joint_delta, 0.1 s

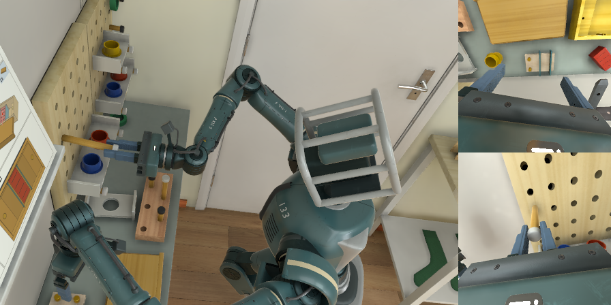R joints 114 13 -103 104 16 -71 -76, 570 72 370, 96 27 1, 27 -96 0, 22. L joints 114 50 -101 80 104 -101 29, 510 328 243, 0 0 -100, 0 100 0, 110. Torso joints 251. Base. Camera 228 693 1133, 6 -69 -72, -94 -28 18

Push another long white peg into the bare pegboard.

R495497497481496513499479 L498498499496500501497500 B500500500
